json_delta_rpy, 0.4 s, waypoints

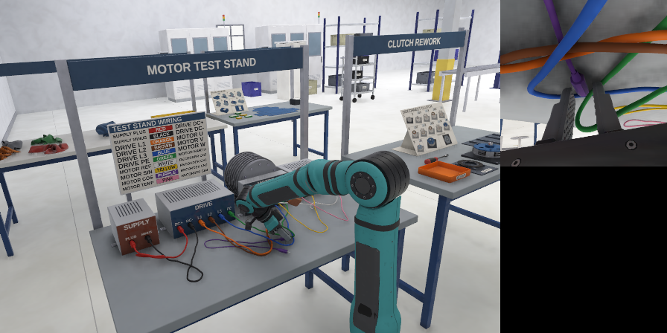R 526 -45 18, -23 -57 -79, 93 -36 0, 22. Base. Camera -438 643 735, 82 -46 -33, -51 -86 -5

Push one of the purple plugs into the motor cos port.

{"arm": {"position": {"x": -0.2, "y": -0.8, "z": -0.1}, "rotation": {"roll": 0.7, "pitch": -0.6, "yaw": -0.1}, "grip": 0.00}}
